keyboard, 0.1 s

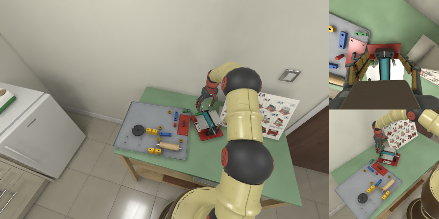R 290 845 686, 0 100 -1, 97 0 26, 94. Base. Camera 974, 0 79 61, 100 0 0

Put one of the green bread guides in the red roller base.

> f13 x1
